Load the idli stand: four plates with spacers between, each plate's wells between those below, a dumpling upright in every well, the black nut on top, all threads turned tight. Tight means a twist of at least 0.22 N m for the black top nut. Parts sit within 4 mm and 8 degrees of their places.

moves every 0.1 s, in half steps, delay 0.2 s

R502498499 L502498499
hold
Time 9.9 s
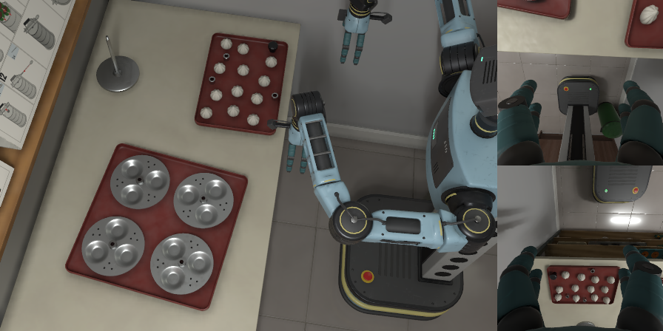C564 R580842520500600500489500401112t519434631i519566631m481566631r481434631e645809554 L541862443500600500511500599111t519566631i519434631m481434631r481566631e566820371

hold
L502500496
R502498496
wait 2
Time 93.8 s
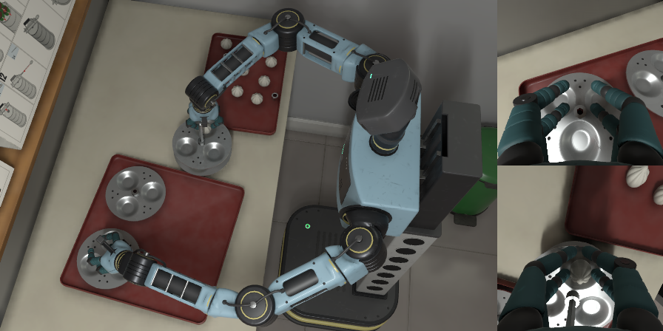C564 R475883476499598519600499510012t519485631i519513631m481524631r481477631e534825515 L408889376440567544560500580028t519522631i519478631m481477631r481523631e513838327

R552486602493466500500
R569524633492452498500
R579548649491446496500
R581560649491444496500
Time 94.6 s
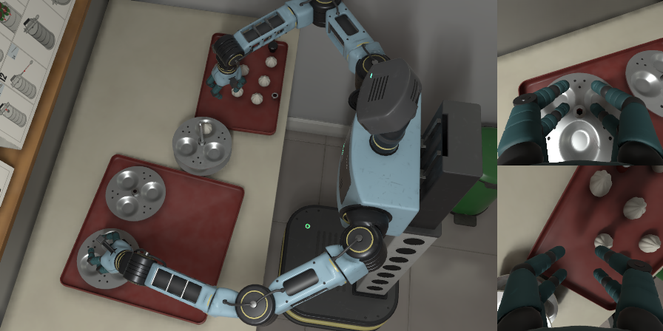C564 R489885507494599510589500545039t519473631i519528631m481527631r481473631e560824536 L409888376440567544560500580028t519522631i519478631m481477631r481523631e513838327

R519512531
hold
hold
hold
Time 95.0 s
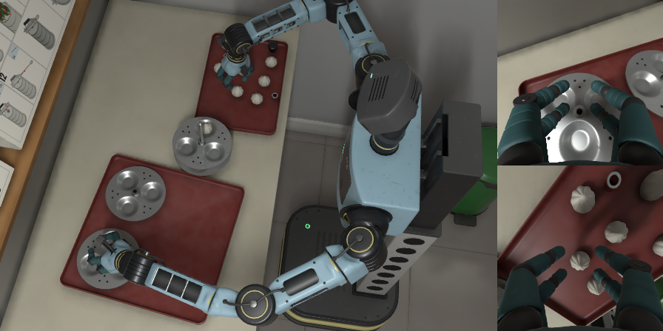C564 R496891519495600507580500560039t519473631i519528631m481527631r481473631e571824540 L409888376440567544560500580028t519522631i519478631m481477631r481523631e513838327

R502498499500500500500
hold
R502508499
R501526497
R501542497t500505500i500495500m500496500r500505500
R501550497
R502544499t500505500i500495500m500496500
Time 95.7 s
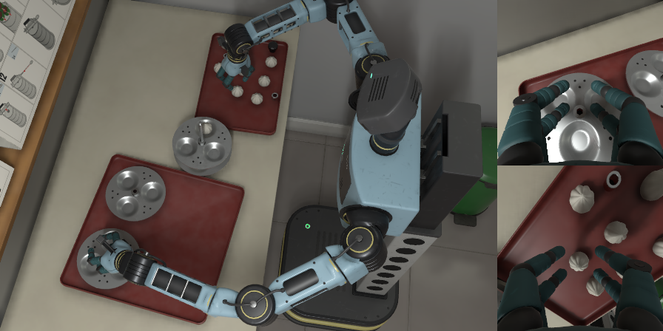C564 R496892520495600507580500560039t519473631i519528631m481527631r481473631e571825540 L409888376440567544560500580028t519522631i519478631m481477631r481523631e513838327

R502528499t500505500i500495500m500496500r500505500
Rt500505500i500495500m500496500r500504500
Rt500505500i500495500m500501500r500499500
Rt500505500i500495500r500499500
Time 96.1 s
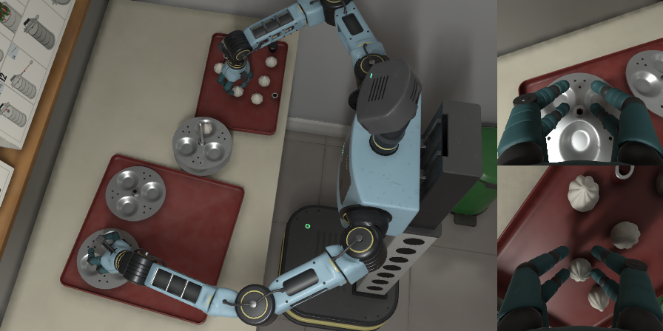C564 R496899520495600507580500560027t519479631i519522631m481523631r481477631e570826539 L409888376440567544560500580028t519522631i519478631m481477631r481523631e513838327

Rt500505500i500495500
Rt500505500i500495500
Rt500505500i500495500
Rt500505500i500495500
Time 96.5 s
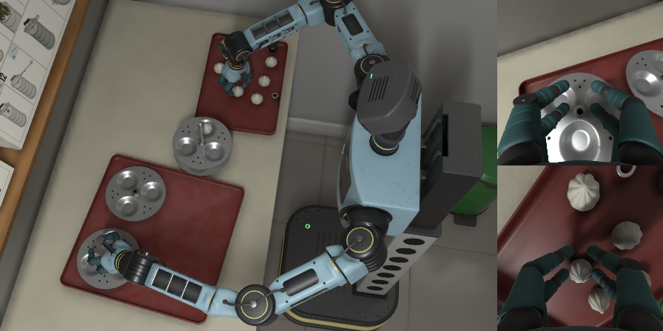C564 R496900520495600507580500560015t519485631i519516631m481524631r481476631e570827539 L409888376440567544560500580028t519522631i519478631m481477631r481523631e513838327

Rt500505500i500495500
R502500499t500505500i500495500
Rt500505500i500495500
Rt500502500
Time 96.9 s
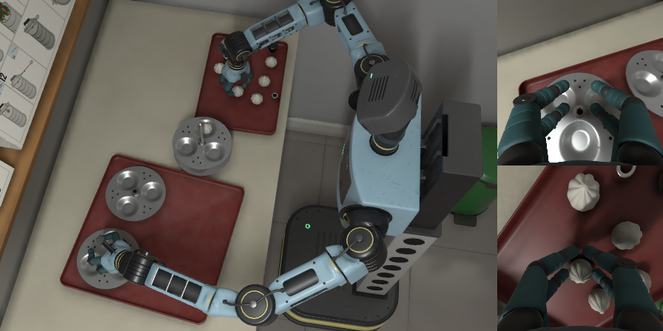C564 R496900519495600507580500560003t519491631i519511631m481525631r481476631e570827539 L409888376440567544560500580028t519522631i519478631m481477631r481523631e513838327

Rt500503498i500495497m500495499r500506498
Rt500502498i500496497r500506499
R501500497
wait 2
Rr500504499
hold
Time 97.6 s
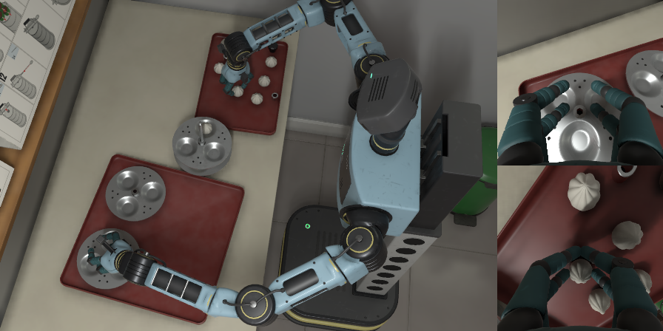C564 R496900519495600507580500560000t519494630i519507630m481524631r481478631e570827539 L409888376440567544560500580028t519522631i519478631m481477631r481523631e513838327

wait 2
R502490499
R501476497
R493448492500496500500
R480426479500492500500e482480497
R451420450500482500500 Le495492503
R418424419500470500500
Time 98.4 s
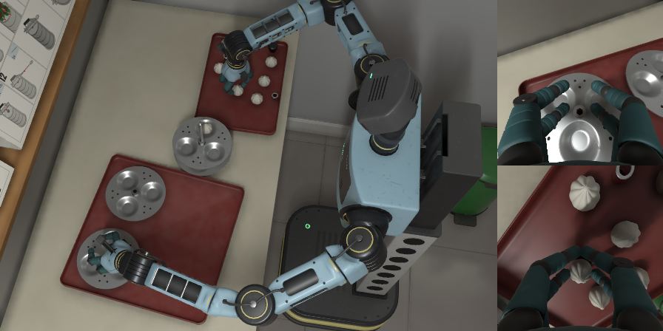C564 R496897519495600507580500560000t519494630i519507630m481524631r481478631e570826539 L409888376440567544560500580028t519522631i519478631m481477631r481523631e513838327

R394436396500462500500
R382442382500456500500
R381446373500454500500
R384448367501454502500
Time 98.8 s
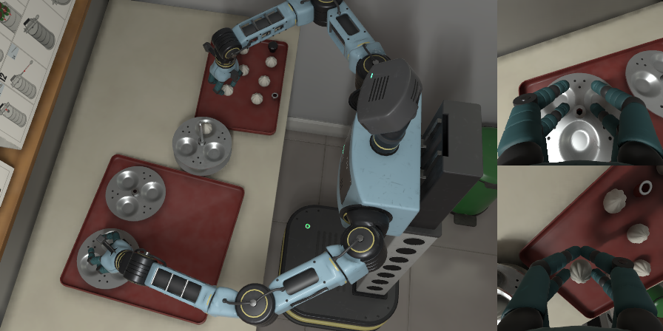C564 R485885509494600506571500570000t519494630i519507630m481523631r481478631e559824535 L409888376440567544560500580028t519522631i519478631m481477631r481523631e513837327

R393452359499454503500
R405458352499452503500
R422466341499452503500
R444480338499452503500
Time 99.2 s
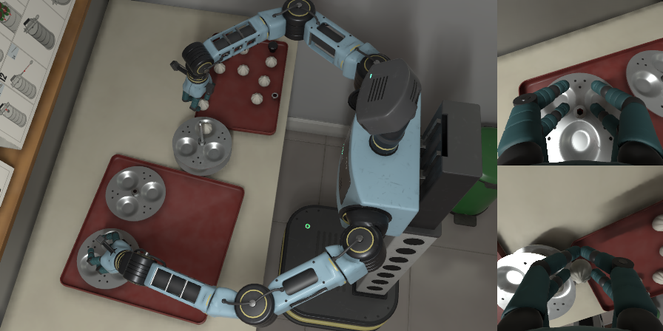C564 R467877489494600505552499586000t519494630i519507630m481523631r481478631e539822521 L408888376440567544560500580028t519522631i519478631m481477631r481523631e513837327

R471508361499460503500
R495538395499470503500
R509554441
R512554474
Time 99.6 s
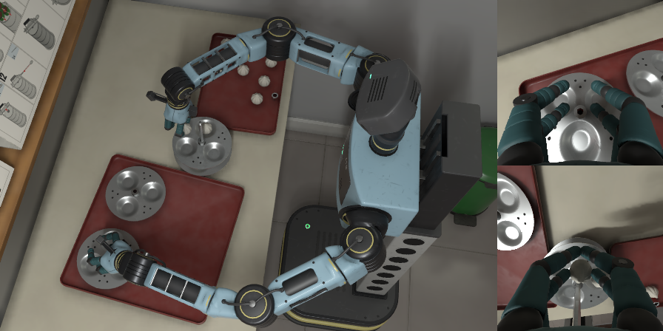C564 R456874467493600503531499595000t519494630i519507630m481523631r481478631e526821502 L408889376440567544560500580028t519522631i519478631m481477631r481523631e513837327

R509538492
R506520499
hold
hold
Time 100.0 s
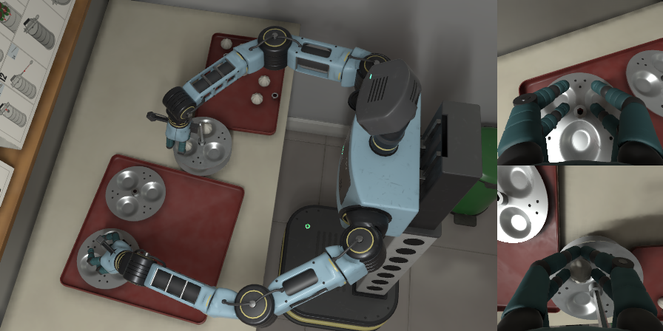C564 R457882456492600502521500598000t519494630i519507630m481523631r481478631e525825499 L408888376440567544560500580028t519522631i519478631m481477631r481523631e513837327

hold
hold
hold
R502498503
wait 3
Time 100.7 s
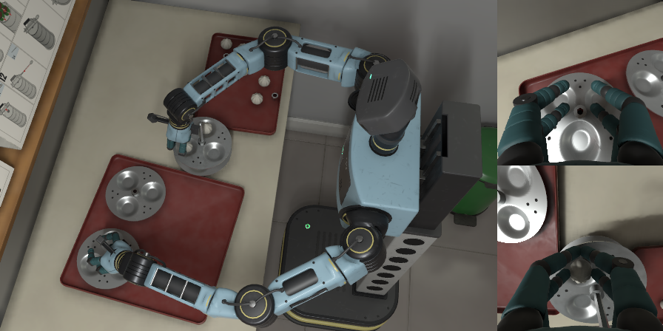C564 R457883456491600502521500598000t519494630i519507630m481523631r481478631e525825499 L408889376440567544560500580028t519522631i519478631m481477631r481523631e513837327

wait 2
R504502502
R504504502
Rt500496501i500502500m500498500r500501500
R502496503t500486501i500512501m500502500r500497500
R497468502t500481501i500519501m500504501r500495501
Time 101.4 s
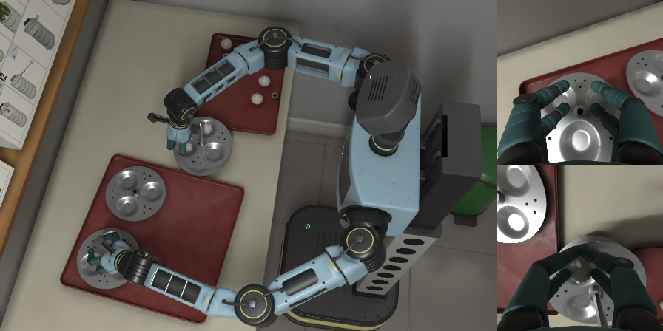C564 R457883457491600502521500598000t519494630i519507630m481523631r481478631e525825499 L408889376440567544560500580028t519522631i519478631m481477631r481523631e513837327

R495438508500506500500t500483500i500517500m500504500r500495500
R509418541500524500500i500511500
R529416583500546500500
R559434621500568500500
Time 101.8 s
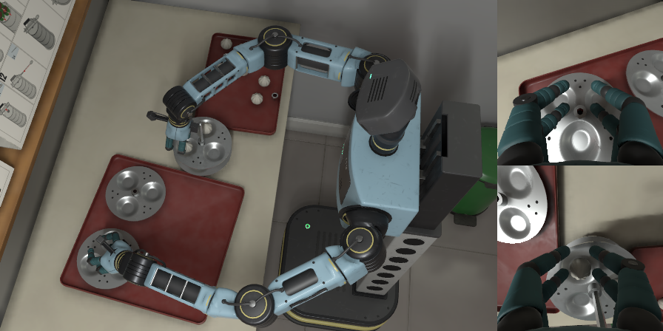C564 R457880457491600502522500598030t519477632i519523631m481526631r481474631e525824499 L408889376440567544560500580028t519522631i519478631m481477631r481523631e513837327

R582458640500582500500
R606490639501590497500
R620514633501592497500e603500613
R631536619501590497500e613510602
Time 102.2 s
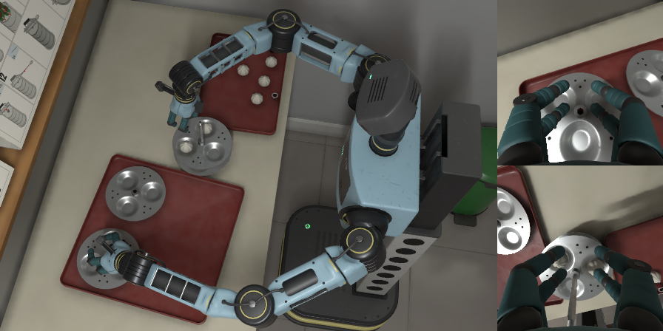C564 R463869472492600504550501587038t519472631i519527631m481528631r481472631e531819512 L408889376440567544560500580028t519522631i519478631m481477631r481523631e513837327

R638552608501588497500e624512593
R644566598501586497500
R644574590501584497500
R642578584499582498500
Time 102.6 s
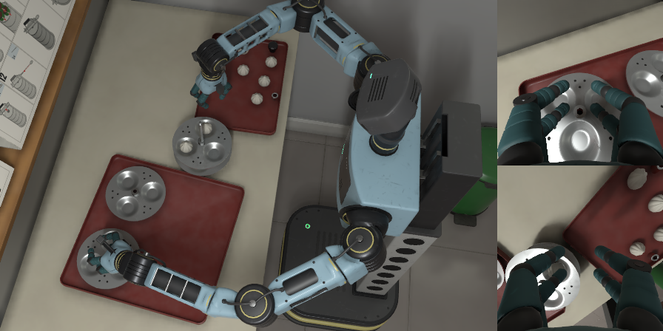C564 R479871490494600507581501558039t519472631i519527631m481528631r481472631e549820530 L409888376440567544560500580028t519522631i519478631m481477631r481523631e513837327

R639576579499580498500
R620566567499568498500
R596552554501554497500
R562532533501534497500
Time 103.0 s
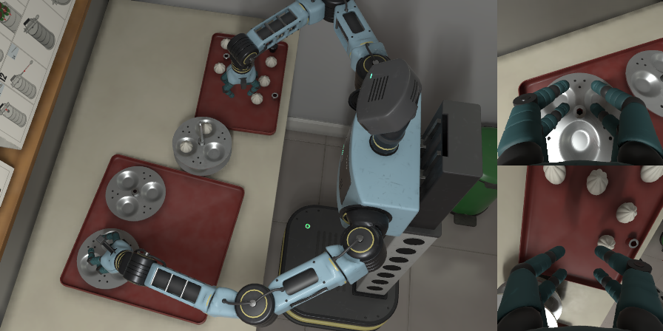C564 R503884506498600509599501511039t519472631i519527631m481528631r481472631e571823540 L409888376440567544560500580028t519522631i519478631m481477631r481523631e513837327

hold
hold
hold
hold
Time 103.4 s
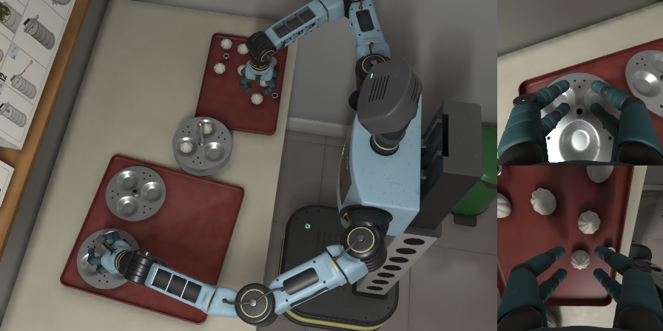C564 R516891513501600509599501487039t519472631i519527631m481528631r481472631e583822542 L409888376440567544560500580028t519522631i519478631m481477631r481523631e513837327

hold
hold
hold
R501500497
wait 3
R502516499
R500536500t500505500i500495500m500495500r500505500
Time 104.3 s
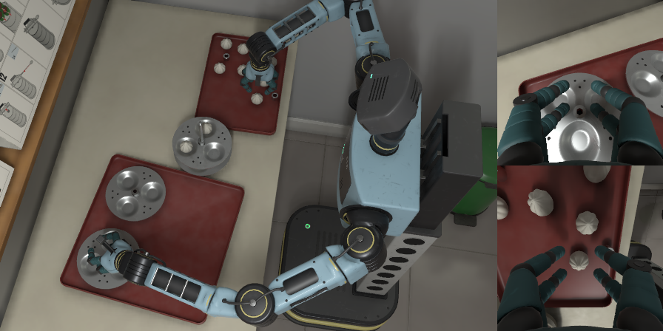C564 R516891513501600509599500486039t519472631i519527631m481528631r481472631e583822542 L409888376440567544560500580028t519522631i519478631m481477631r481523631e513837327

R500550500
R500550500t500505500i500495500r500505500
R500536500t500505500i500495500m500495500r500505500
Rt500505500i500495500m500495500r500505500
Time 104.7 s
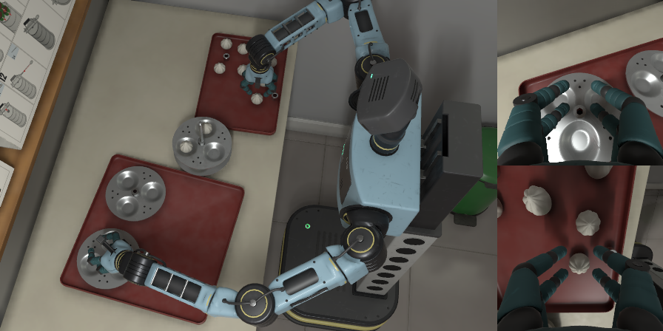C564 R516895513501600509599500486032t519476631i519524631m481525631r481475631e582823542 L409888376440567544560500580028t519522631i519478631m481477631r481523631e513837327

Rt500505500i500495500m500501500r500499500
Rt500505500i500495500
Rt500505500i500495500
Rt500505500i500495500
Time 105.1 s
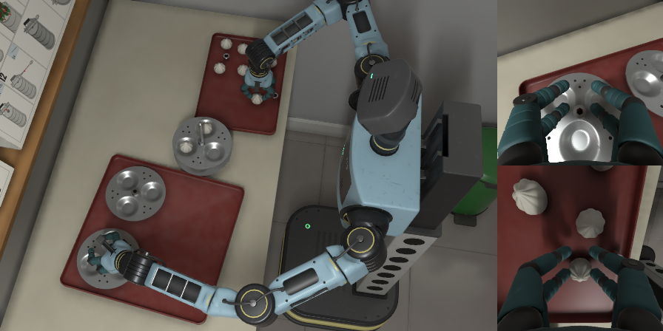C564 R515899513501600509599500486021t519482631i519519631m481523631r481477631e581824542 L409888376440567544560500580028t519522631i519478631m481477631r481523631e513837327

Rt500505500i500495500
Rt500505500i500495500
Rt500505500i500495500
Rt500505500i500495500
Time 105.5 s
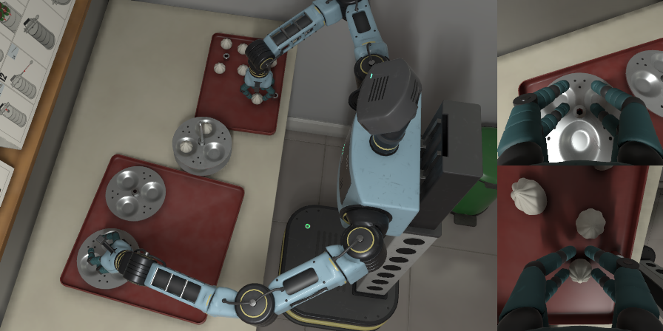C564 R515900513501600509599500486009t519488631i519513631m481524631r481476631e581824542 L409888376440567544560500580028t519522631i519478631m481477631r481523631e513837327

Rt500505500i500495500
Rt500501500i500499500m500499500r500501500
Rt500503498i500495498m500494499r500506499
R502498499t500502498m500495499
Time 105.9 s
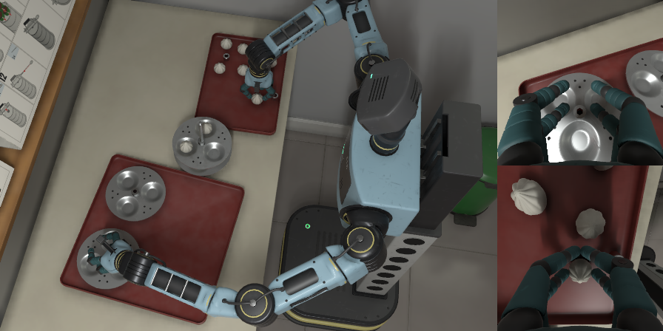C564 R515900513501600509599500486000t519493631i519508631m481524631r481476631e581824542 L409888376440567544560500580028t519522631i519478631m481477631r481523631e513837327

R502490499t500504497i500493496m500492498r500509498
R501478497500502500500t500502499i500496498m500496499r500504499
R498452492500506500500r500504499
R491432477500516500500
R477422444500540500500
R460426407500566500500
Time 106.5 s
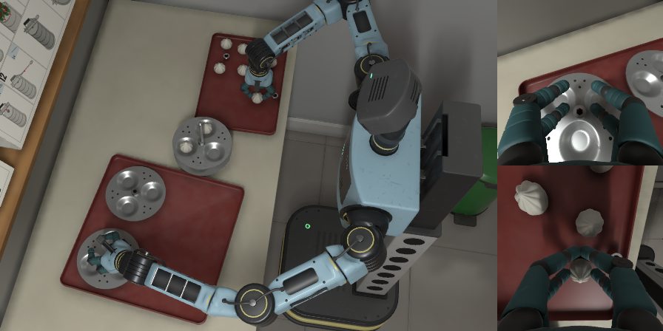C564 R515897513501600509599500485000t519494630i519507630m481523631r481478631e581824542 L409888376440567544560500580028t519522631i519478631m481477631r481523631e513837327

R449434377500588500500e379500470
R441440360500600500500
R439444352500606500500
R437448351500608500500
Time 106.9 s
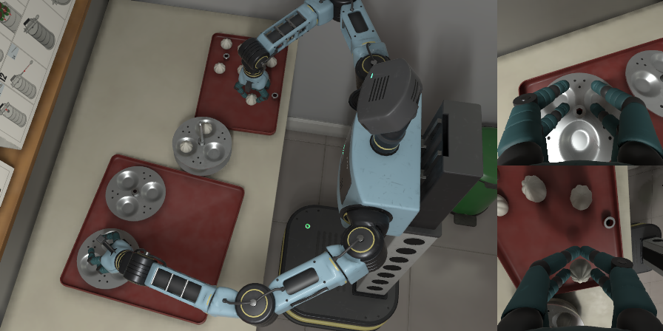C564 R510886502503600508591500458000t519494631i519507630m481523631r481478631e571824540 L409888376440567544560500580028t519522631i519478631m481477631r481523631e513837327

R438454348500610500500m500496499
R438460348500610500500
R437468346498610501500
R438480355498604501500
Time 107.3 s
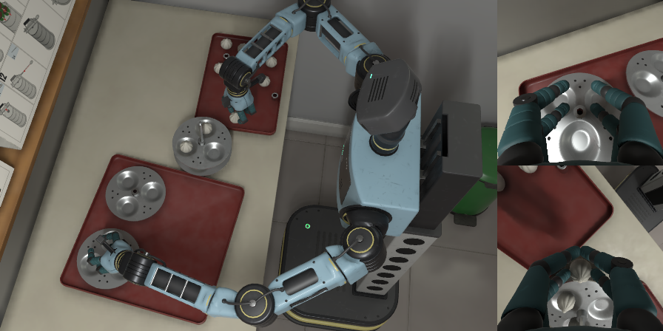C564 R501878481507600506559500419000t519494631i519507630m481523631r481478631e549823530 L408888376440567544560500580028t519522631i519478631m481477631r481523631e513837327

R447512389498582501500
R457542430498558501500
R472558470499532503500
R486554492t500502499i500497499
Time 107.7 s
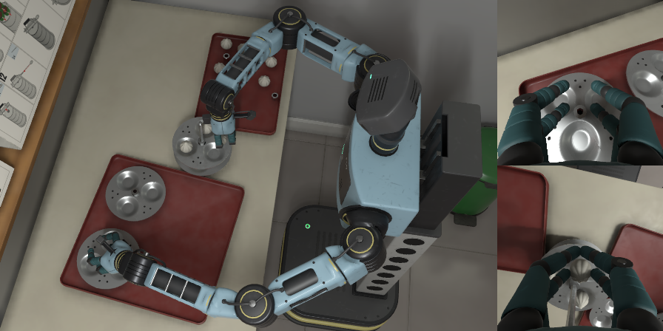C564 R490874455510600501499501400000t519494631i519507631m481523631r481478631e533824514 L408889376440567544560500580028t519522631i519478631m481477631r481523631e513837327

R494536501
R499518503
hold
Ri500497498
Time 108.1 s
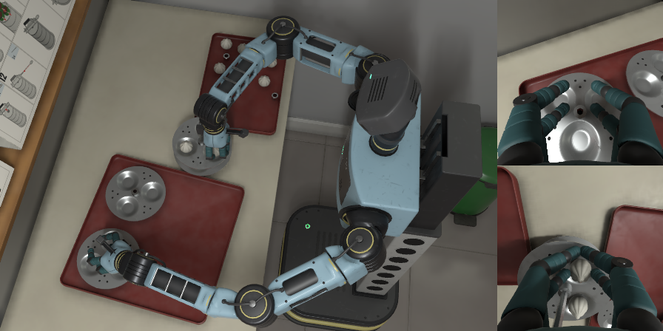C564 R487881451509600499485501401000t519494631i519507631m481523631r481478631e531827510 L408889376440567544560500580028t519522631i519478631m481477631r481523631e513837327

hold
hold
hold
Ri500497499
R504500502
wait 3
